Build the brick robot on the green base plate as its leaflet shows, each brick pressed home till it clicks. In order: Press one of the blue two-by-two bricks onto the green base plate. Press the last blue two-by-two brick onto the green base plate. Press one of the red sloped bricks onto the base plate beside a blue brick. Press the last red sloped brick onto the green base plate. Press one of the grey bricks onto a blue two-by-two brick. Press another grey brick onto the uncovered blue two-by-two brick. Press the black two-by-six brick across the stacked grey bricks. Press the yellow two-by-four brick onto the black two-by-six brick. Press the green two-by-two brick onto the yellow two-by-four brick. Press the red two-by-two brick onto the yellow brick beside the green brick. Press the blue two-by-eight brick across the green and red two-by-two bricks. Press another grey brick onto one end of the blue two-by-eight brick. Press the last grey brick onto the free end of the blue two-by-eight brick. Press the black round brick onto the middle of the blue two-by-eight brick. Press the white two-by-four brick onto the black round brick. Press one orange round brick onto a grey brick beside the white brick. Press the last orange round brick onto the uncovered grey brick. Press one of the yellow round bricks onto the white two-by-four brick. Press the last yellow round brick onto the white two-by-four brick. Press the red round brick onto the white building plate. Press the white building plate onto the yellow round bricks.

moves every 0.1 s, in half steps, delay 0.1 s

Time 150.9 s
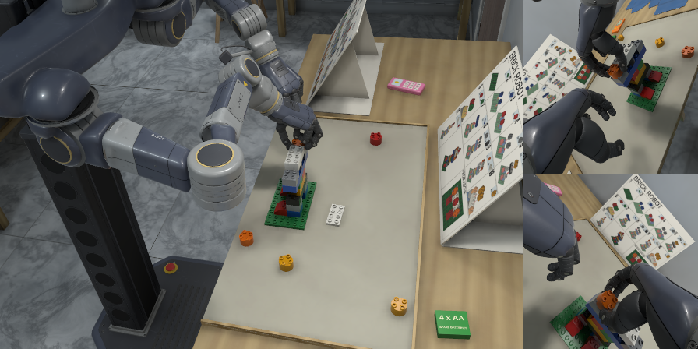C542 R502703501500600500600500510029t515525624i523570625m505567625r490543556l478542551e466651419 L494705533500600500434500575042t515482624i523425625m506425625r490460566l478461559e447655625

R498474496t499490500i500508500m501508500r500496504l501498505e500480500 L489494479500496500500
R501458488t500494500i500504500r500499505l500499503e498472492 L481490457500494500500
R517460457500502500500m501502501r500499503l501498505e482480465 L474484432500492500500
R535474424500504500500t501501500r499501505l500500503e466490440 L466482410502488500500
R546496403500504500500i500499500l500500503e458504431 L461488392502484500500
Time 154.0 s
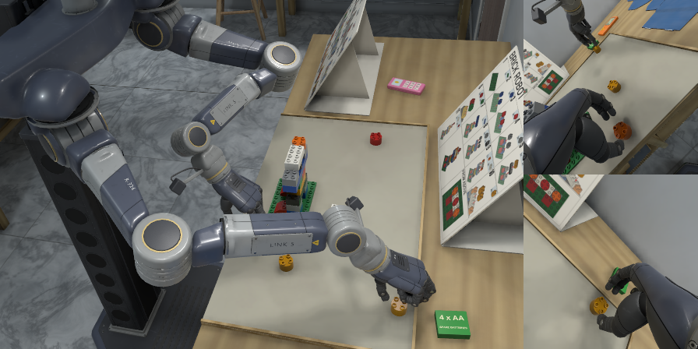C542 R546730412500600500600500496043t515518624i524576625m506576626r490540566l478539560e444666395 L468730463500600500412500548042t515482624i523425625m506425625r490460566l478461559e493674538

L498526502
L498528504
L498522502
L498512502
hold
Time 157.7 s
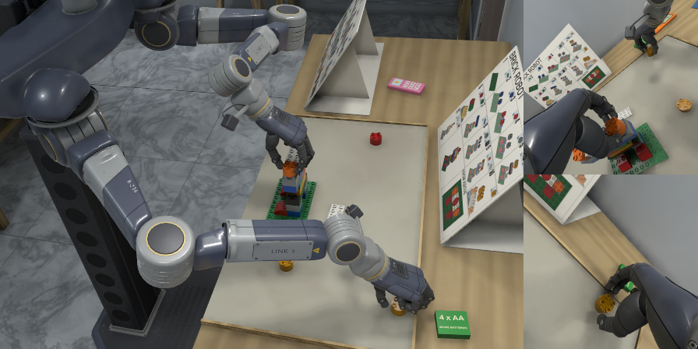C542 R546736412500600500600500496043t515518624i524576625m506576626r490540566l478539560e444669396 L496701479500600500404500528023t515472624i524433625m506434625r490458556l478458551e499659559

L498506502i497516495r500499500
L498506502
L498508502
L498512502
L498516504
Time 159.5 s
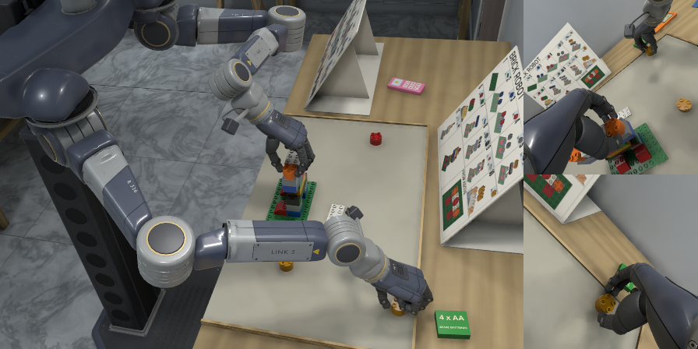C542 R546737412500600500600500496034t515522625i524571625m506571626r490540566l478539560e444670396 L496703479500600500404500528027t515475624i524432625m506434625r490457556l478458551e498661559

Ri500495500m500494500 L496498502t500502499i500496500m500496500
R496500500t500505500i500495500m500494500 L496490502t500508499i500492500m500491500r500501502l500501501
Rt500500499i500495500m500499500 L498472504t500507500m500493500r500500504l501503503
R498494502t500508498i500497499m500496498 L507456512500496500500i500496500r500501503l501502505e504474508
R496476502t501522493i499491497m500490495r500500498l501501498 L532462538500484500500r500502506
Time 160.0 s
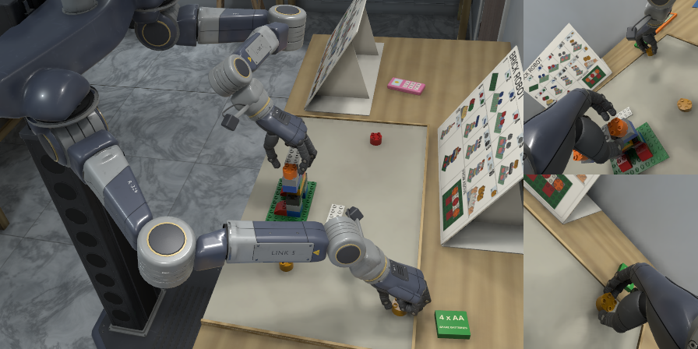C542 R546737412500600500600500496027t515524624i524566626m506566626r490540566l478539560e444670396 L497698480500600500404500527043t515482624i524424625m506425625r490458559l479461554e499658560

R495456508t503533488i498487495m500485493r500500497 L558476566500472500500r500502505
R486438529500498500500t503526492i498489497m500488495l501501497e495466484 L573492586500464500500l500499503e486500571
R471432552500496500500m499487495r500500497l501500497e491460481 L578506593500460500500r500500502e483504573
R457438575500496500500t503526491i498488496r500500497e489466483 L578524593500458500500r500500502l500500502e478512569
R448448591500496500500t503530489i498486495m499485494l500500498e493474488 L578538591500460500500l500500502e476518558
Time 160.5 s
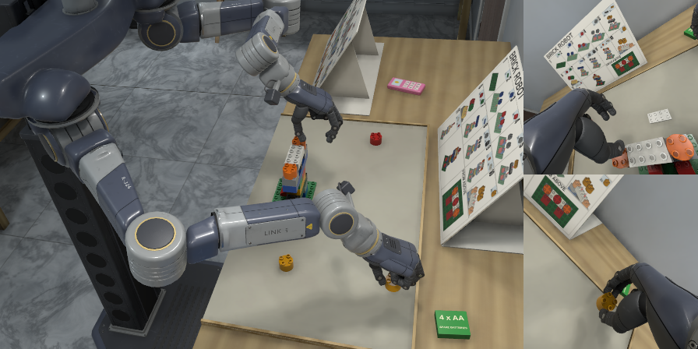C542 R540722422500600500600500498024t515527624i524566625m506566625r490540562l479540556e441661391 L516697502499600500400499493043t515483624i524424625m506425625r490460565l478460558e495658578

R446454598500494500500t503533487i498484495m500483493r500500497l500500498e500478496 L576548587502462498500m500499500e475526554
R446456598502494502500t504534486i498484494l500500498e506478500 L573556584502464498500l501500501e475530544
R446456600502494502500r500501497l500501498e514478505 L571560582500464498500l501501501e476528534
R444456600500492502500l500501498e521478511 L571560584500462498500e480524525
R444456600500492502500e527478516 L571558584500462500500e485522515
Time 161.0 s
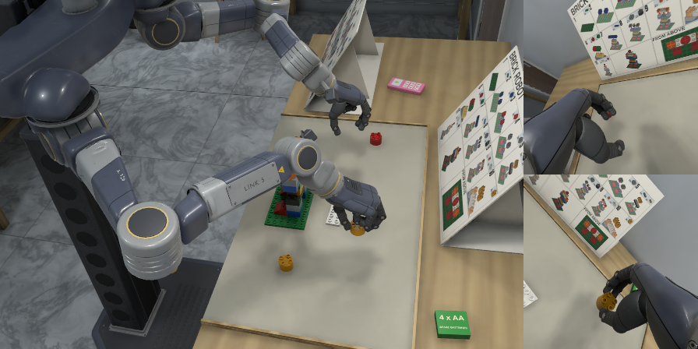C542 R525710449500600500600500504023t515528624i525565625m507566625r490541558l478541553e443655391 L537713525500600500409500459044t515483624i524424625m506424625r490460566l479461560e488666589

R444454598500494500500m499482492r500501498l500501498e533478522 L571558582500464500500e489522509
R446456598500494500500e538476530 L565556574500468498500e494522498
R446456598500494502500e542474537 L556552565502472498500e498520492
R444456598500494502500r500502499e547474543 L537544544502480498500e499516490
R444458596500494500500e547478549 L519534521500490498500
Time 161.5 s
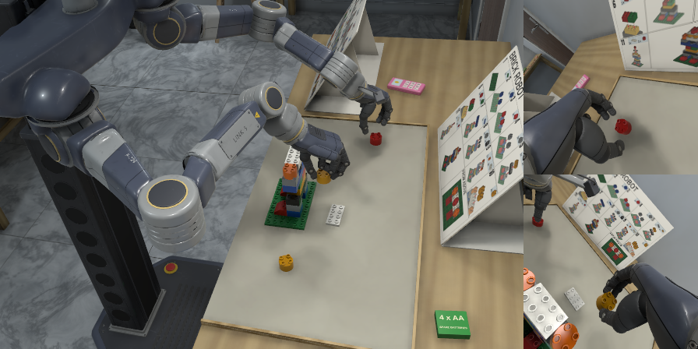C542 R511697476500600500600500509023t515527624i525565625m507566625r490542556l478542551e453648400 L554728544499600500424499435044t515483624i524424625m506424625r490460566l479461560e486671590

R447466589500494500500e545478553 L506518506500496498500
R455478579500494502500e542484556
R467498554e529496540 L498498498
R480512531502498500500t504531488i497485495m498484493
R491512513t504528490i497487496m498485494
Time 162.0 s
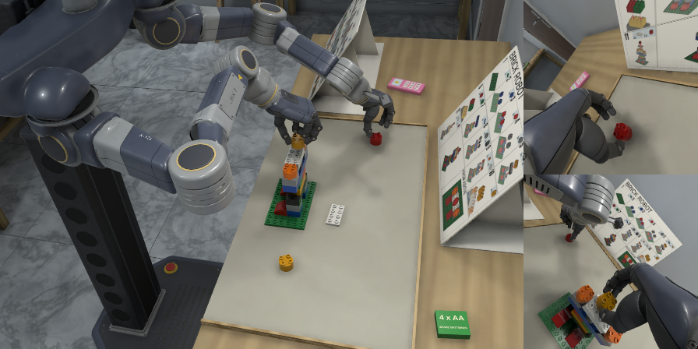C542 R501694494500600500599500513023t515527624i525565625m507566625r490543556l478542551e462645412 L555731545500600500425500434044t515483624i524424625m506424625r490460566l479461560e486672589

Rt503524492i497489497m499487495
hold
hold
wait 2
R496500496 L498498498
L498498496
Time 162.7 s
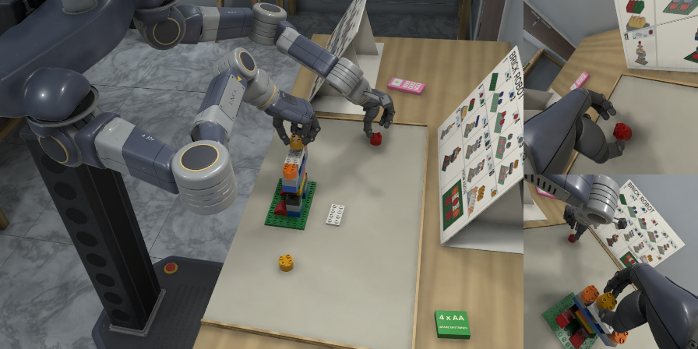C542 R501695494500600500599500513024t516527624i524566625m506566625r490543556l478542551e462645412 L555730545500600500425500434044t515483624i524424625m506424625r490460566l479461560e486672589

hold
R498498498
hold
hold
R496502498500498500500
R494506496500496500500
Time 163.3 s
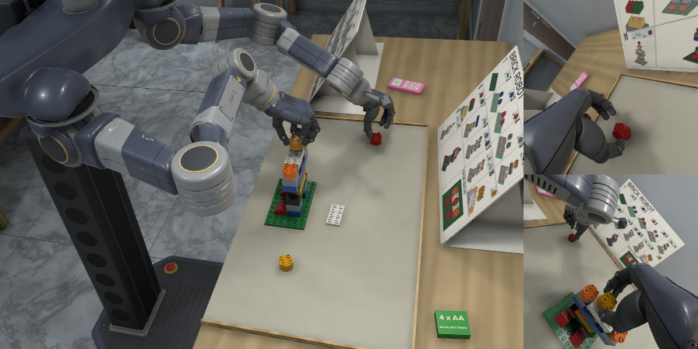C542 R500695494500600500599500514024t516527624i524566625m506566625r490543556l478542551e462646411 L555730545500600500425500434044t515483624i524424625m506424625r490460566l479461560e486672589

R496506496
R498506498
R498506500t501524492i498488496
R496506500
R496508498
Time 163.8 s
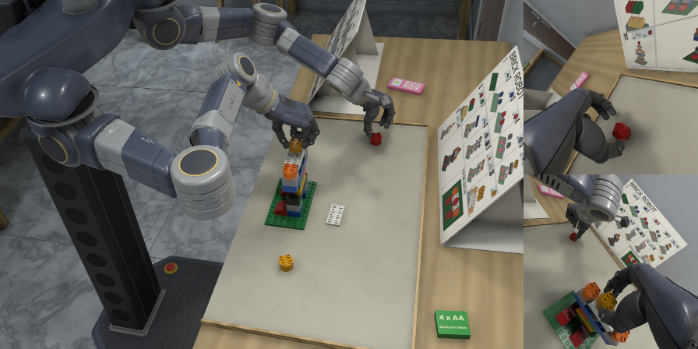C542 R500697494500600500599500515024t516527624i524566625m506566625r490543556l478542551e462647411 L555730545500600500425500434044t515483624i524424625m506424625r490460566l479461560e486672589

R496512498t501527490i498486496m500486494
R496516498t502531488i498484495m500484493
R498518498t502534486i498483494m499483492
R498516498m499483493
R496514498 L498498500
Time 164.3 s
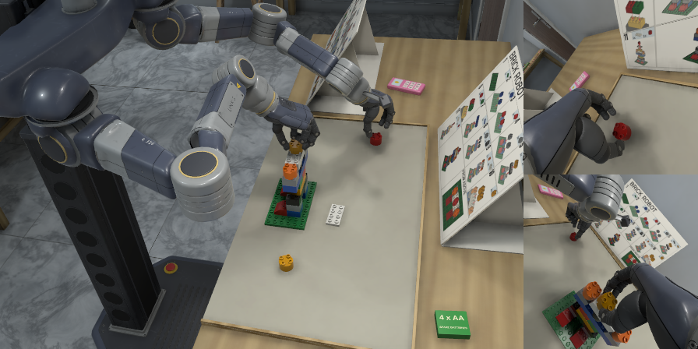C542 R500698494501600501599499515023t516527624i525565625m506565625r490543556l478542551e462648411 L555730545500600500425500434044t515483624i524424625m506424625r490460566l479461560e486672589

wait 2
R496512498t501526491i497488496m500487495
R496510498t500509498i499496499m500496499
R496508498t500499500i500501500m500501500
R496506498t500498500i501502500m500502500
R496502498t500497500i500503500m500503500
R496494498t500496500i500504500m500504500
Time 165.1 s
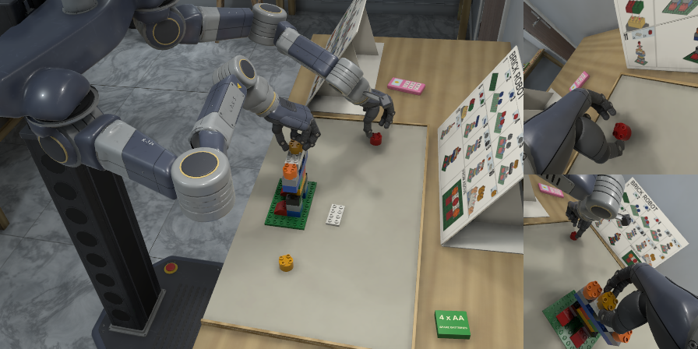C542 R500698493500600500599500515029t516524624i525568625m506568625r490543556l478542551e462648411 L555730545500600500425500434044t515483624i524424625m506424625r490460566l479461560e486672589

R496474496t500492500i500509500m500509500r500498504l500499504e498482498 Le502498498
R495460488t499494500i500507500m500507500r500499504l500499503e491472487
R489470455500496500500i499504500m500504500r500498507l501498506
R483494417498494500500r500499504l501499503
R479520395500494500500r500500504l500500503e416522407
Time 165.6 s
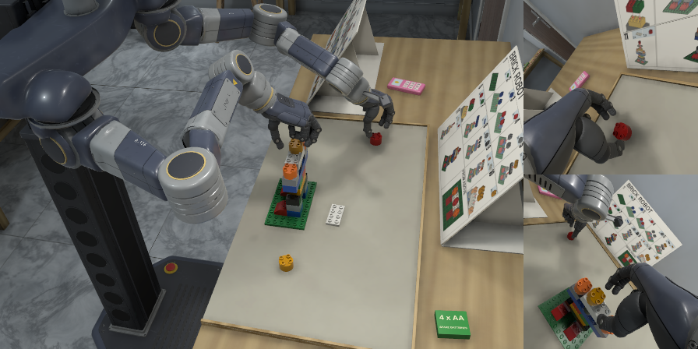C542 R498693484500600500599500517043t515518624i524576625m506576625r490541562l479539556e455645402 L555730545500600500425500434044t515483624i524424625m506424625r490460566l479461560e486672589

R477542389500494500500r500500502l500500502e398530408
R478564399r500500502e397540422
R480582411500496500500r500500502e400550442
R485588419500496500500r500500502l501500501e405552458
R485588421500496500500r500499501e410542470
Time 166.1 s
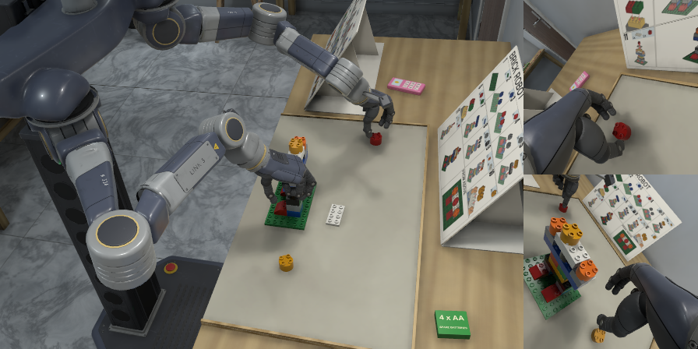C542 R493711457500600500598500522043t515517624i524576625m506576625r490541565l478539558e427656383 L555730545500600500425500434044t515483624i524424625m506424625r490460566l479461560e486672589

R486584429500496500500e423530479
R486576441
R490558461
R495540480
R498520492498498500500
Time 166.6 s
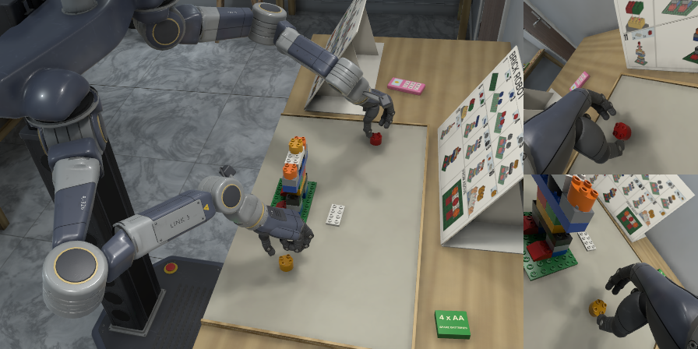C542 R490729443500600500597500524043t515517624i524576625m506576625r490540566l479540559e412664380 L555730544500600500425500434044t515483624i524424625m506424625r490460566l479461560e486672589

hold
R498498502500500500500
R498498502
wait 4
R498500502
hold
hold
hold
R498512500
